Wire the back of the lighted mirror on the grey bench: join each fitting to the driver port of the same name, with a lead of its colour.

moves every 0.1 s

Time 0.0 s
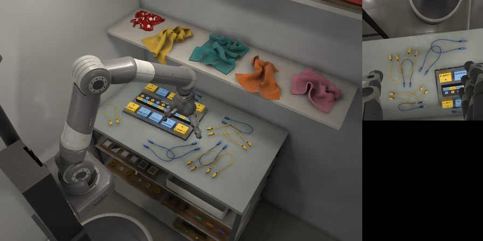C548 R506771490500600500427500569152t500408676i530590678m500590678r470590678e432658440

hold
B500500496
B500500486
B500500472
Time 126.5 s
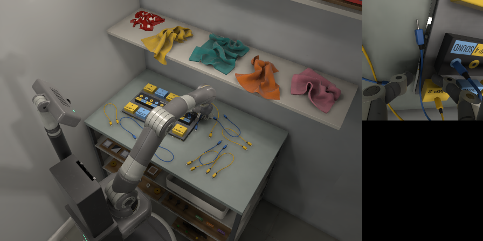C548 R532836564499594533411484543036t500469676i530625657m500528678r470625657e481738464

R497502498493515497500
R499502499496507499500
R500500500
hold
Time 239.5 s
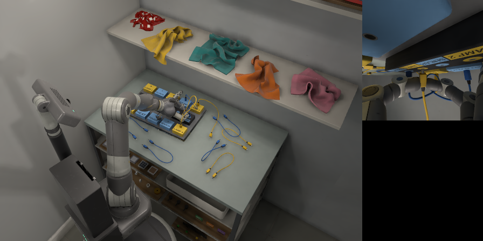C548 R511830566579554527473491596007t500485657i530615665m500515659r470626656e437730473

R494503499i500503498
R493503499t500509494i500503498
hold
R495504500i500503498
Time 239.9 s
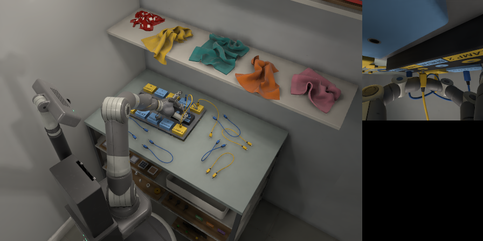C548 R510830565580554526474493596007t500485657i530616665m500515659r470626656e436730473

hold
hold
hold
hold
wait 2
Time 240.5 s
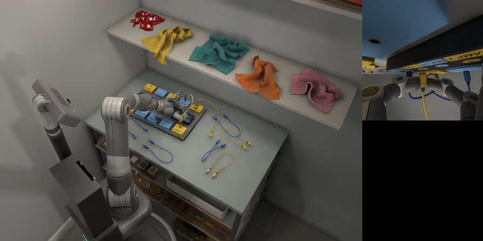C548 R510830565580554526474493596007t500485657i530616664m500515659r470626656e436730473

hold
hold
hold
R498503501498499502500
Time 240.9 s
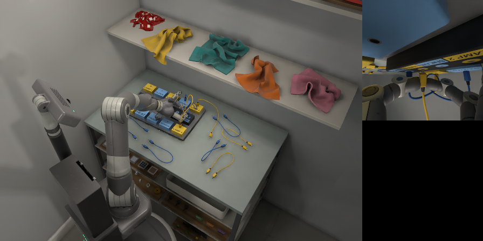C548 R510830565580554526474493596007t500485657i530616664m500515659r470626656e436730473

R500502501498499504500
R499501501498499504500
R496500500498499504500t500507495i500503497
R495501500
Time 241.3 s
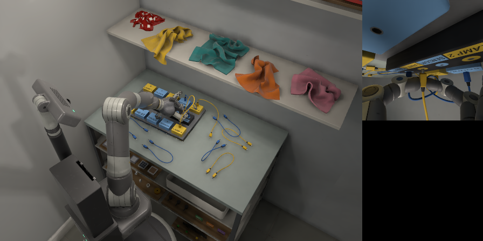C548 R510830565576559526473493596007t500485657i530617663m500515660r470626656e438729471

R495502499499500501500i500503497
Ri500507494
R496502500i500507494
Rt500505497i500507494
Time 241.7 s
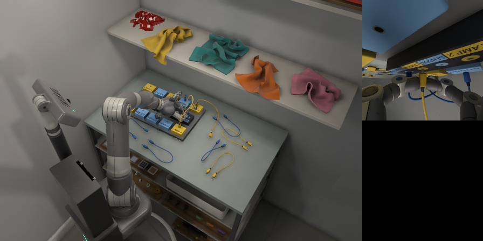C548 R509830565576560525474493596007t500484657i530623658m500515659r470626656e438729471

hold
hold
hold
hold
hold
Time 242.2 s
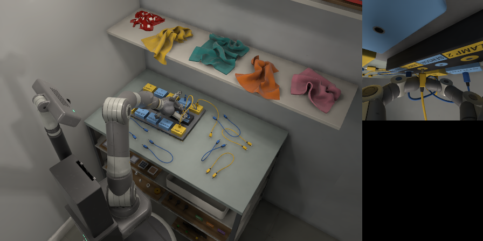C548 R509830565576560525474493596007t500483658i530627655m500514659r470626656e438729471

hold
R498502500r500501499
R499502500500500499500m500493497
hold
R497501500t500504498
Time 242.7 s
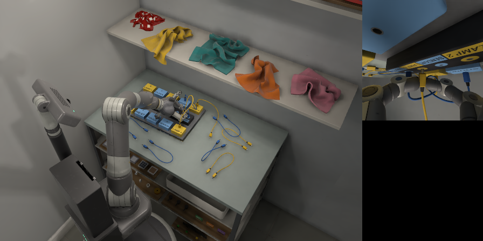C548 R509830565577559525474493596007t500483658i530627655m500514660r470627655e437729472

R496502500
R495502500
R495502500500499500500
R496502500
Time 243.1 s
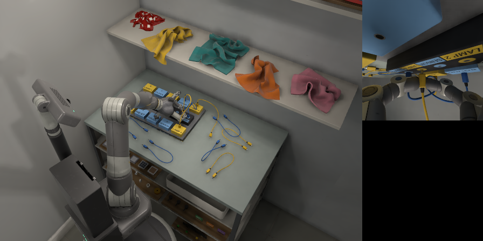C548 R508830565577559525473493596008t500483658i530627655m500514660r470627655e437729472

hold
Rt500503499
hold
hold
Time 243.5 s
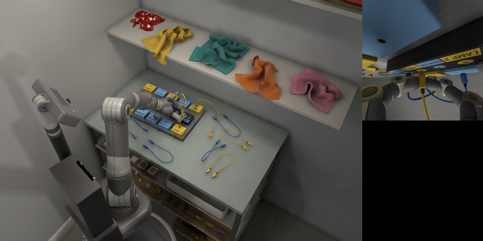C548 R508830565577559526473493596008t500483658i530627655m500514660r470627655e437729471

Rt500504498
R500500500
hold
hold
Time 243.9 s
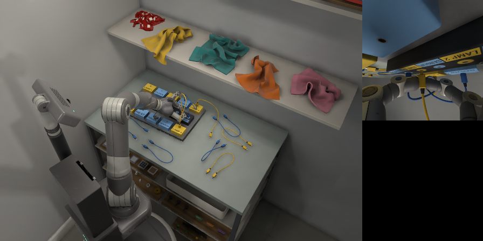C548 R507830565577559526473493596008t500483658i530627655m500514660r470627655e437729471

hold
hold
hold
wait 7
R501501500501500501500r500499501
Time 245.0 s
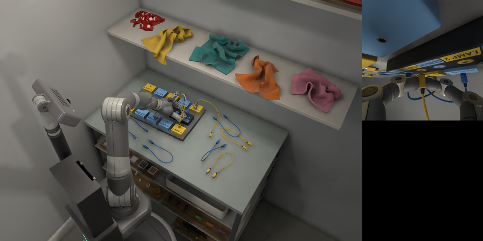C548 R508830565577559526473493596008t500483658i530627655m500514660r470627655e437729471

R501500500502500503500
hold
hold
R500502500
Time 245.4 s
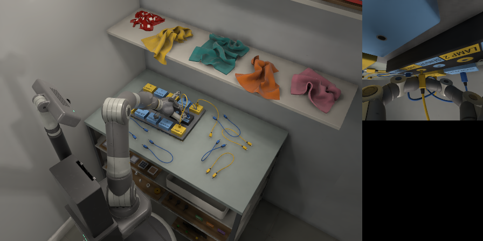C548 R508830565575560527473491596008t500483658i530627655m500514660r470626656e437728470

R501503500
R500504500
R500504500
R500504500
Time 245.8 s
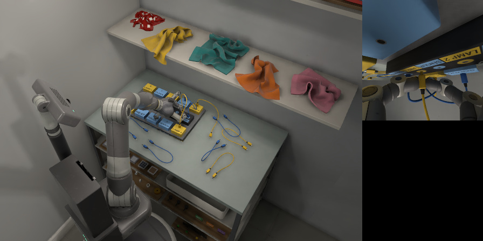C548 R508831565575560527473491596008t500483658i530627655m500514659r470626656e437729471

R501504500
R501503500
hold
hold
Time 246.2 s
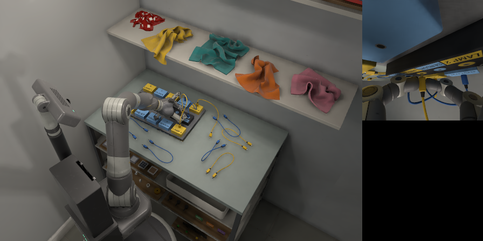C548 R508832565575560527473491596008t500483658i530627654m500514659r470626656e437729471

hold
Ri500498502
hold
Ri500497503
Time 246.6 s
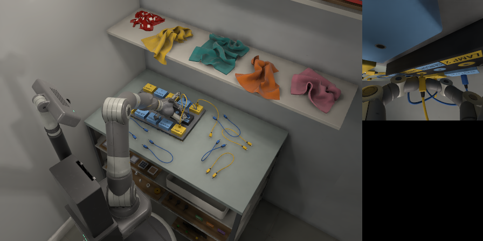C548 R508832565575560527473491596008t500483658i530627655m500514659r470626656e437729471

Ri500496503
Ri500497503
Ri500498501
hold
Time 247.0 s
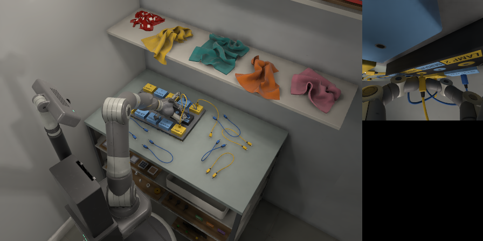C548 R508832565575560527473490596008t500483658i530626656m500514659r470626656e437729471

hold
hold
hold
hold
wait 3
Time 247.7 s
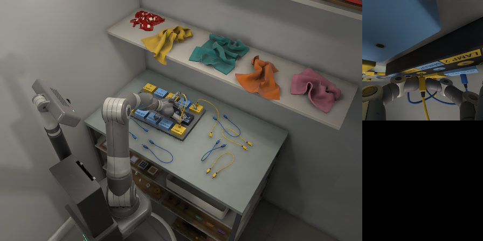C548 R508832565575560528473490596008t500483658i530623659m500514659r470626656e438729471

hold
hold
hold
hold
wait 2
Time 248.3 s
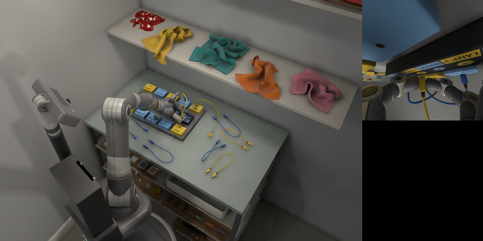C548 R508832565575560528473490596008t500483658i530623659m500514659r470626656e438729471

hold
hold
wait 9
R501502500497500504500
R501502500496500508500
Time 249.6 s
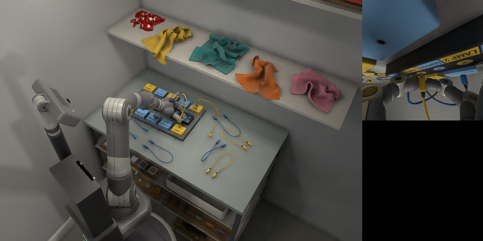C548 R508832565572564527473490596008t500483658i530622659m500514659r470626656e438728470

R501501500496499510500i500505496
R500501500495499510500
R500501500495499510500i500505496
R500501501497499510500i500505496
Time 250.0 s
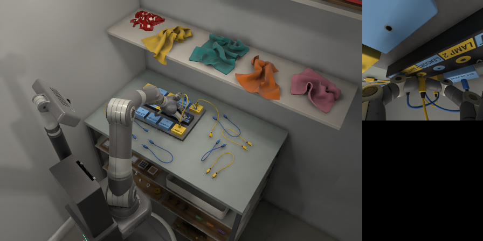C548 R507832565561576524474491596008t500483658i530625657m500514659r470626656e442728468

R500500501499499507500i500504496
Ri500501499
R500500500
hold
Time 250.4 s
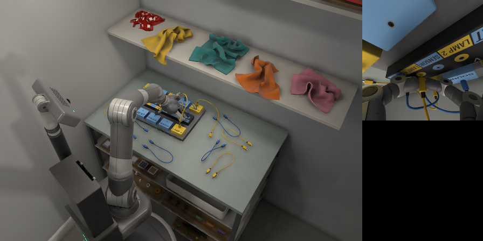C548 R507832565557578524473491596008t500483658i530626656m500514659r470626656e444727467

hold
hold
hold
hold
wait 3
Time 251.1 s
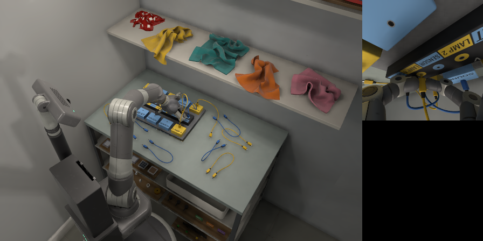C548 R507832565557578524473491596008t500483658i530626656m500514659r470626656e444727467

hold
hold
hold
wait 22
Rt500501499i500499501m500499500r500499501
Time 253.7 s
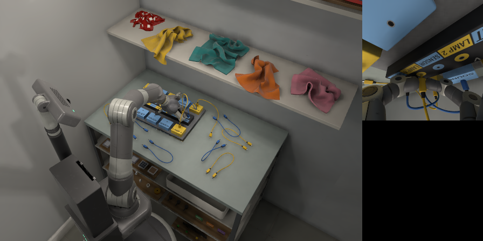C548 R507832565557578524473491596008t500483658i530626656m500514659r470626656e444727467

Rt500506497i500497503m500491496r500495504
Rt500512493i500493506m500483490r500493506
Rt500515491i500490508m500477485r500493506
R500501500t500515491i500492507r500492506
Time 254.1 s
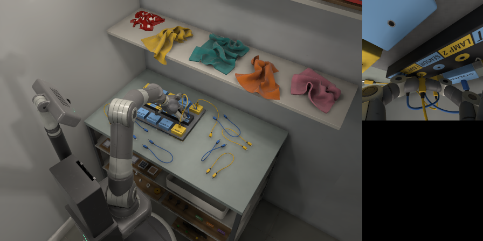C548 R508832565557578524473491596006t500483658i530620661m500513659r470620661e444727467

R500503501i500492506m500478487r500492506
R500504501i500492506r500492506
R500504500499500500500r500492505
R500505500i500492506r500492505
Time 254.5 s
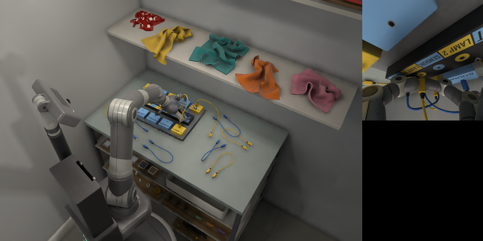C548 R508832565557578525473490596006t500483658i530617663m500512659r470609669e444727467

Rr500492505
R500505501r500492505
Rr500492504
hold
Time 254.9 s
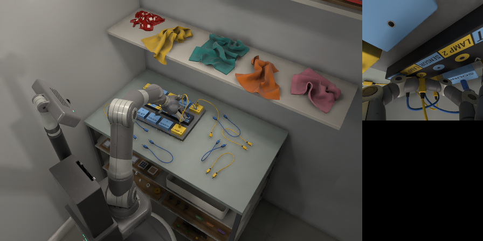C548 R508832565557578525473489596006t500483658i530617664m500512658r470599675e444727467

hold
Rr500497501
Ri500511490r500514492
Ri500512489
R499505501i500512489r500514492
Ri500505495r500513491
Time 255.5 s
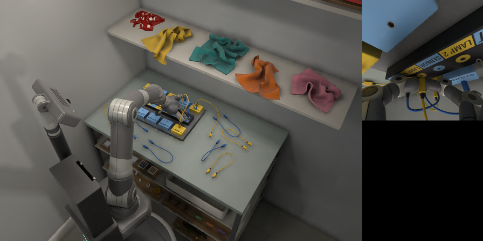C548 R508833565557578524473490596006t500483657i530627655m500513658r470610668e444727467

Ri500499501r500513490
Rr500513490
Ri500497503
hold
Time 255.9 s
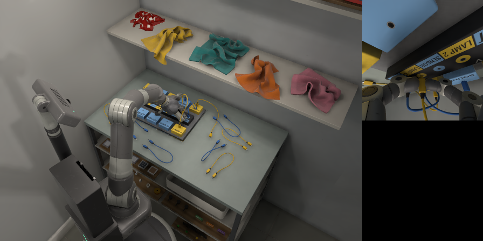C548 R508833565557578524473491596006t500483657i530626655m500513658r470625657e444728468

hold
hold
R500505500499500501500
R500505500499500502500
R500506500
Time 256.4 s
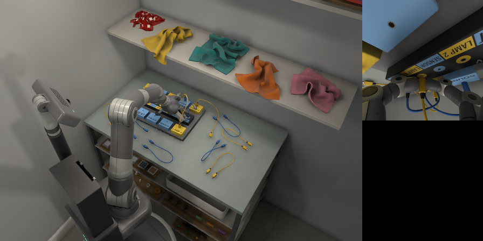C548 R508833565556579523473491596006t500483657i530625656m500513658r470626656e445728468

R499506500500500501500
hold
hold
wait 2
R500503500t500508496m500488494
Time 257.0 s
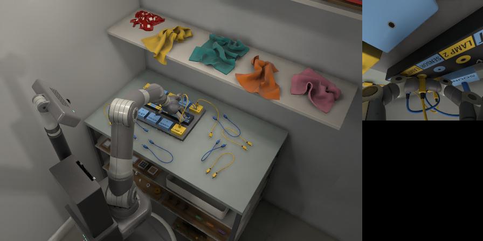C548 R508833565556580523473491596006t500483657i530625656m500513658r470626656e445728468

R500500500t500499500m500499500
Rt500498500m500501500
R501500500499500502500t500497500m500502500
R501496500496500509500
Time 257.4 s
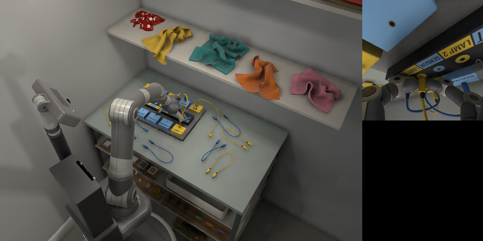C548 R507833565553582522473492596011t500481658i530625656m500515659r470626656e445728467

R501492500494499516500
R501488500493498520500
R501487501492498524500t500501500
R500489501493498522500
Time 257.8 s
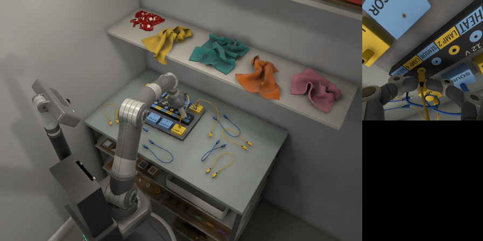C548 R507829565529595514474494596012t500480658i530625656m500515659r470626656e454729468

R500494501496499512500m500501500
R499497500499500504500r500499500
R499499500m500502501r500499501
R501500500
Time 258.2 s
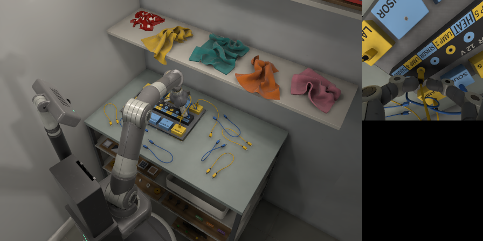C548 R507827565518598512473493596012t500481658i530625656m500516659r470625656e458731470

Rt500499500
hold
Rt500504500m500497500
Rt500505500m500495500
R501500499t500505500
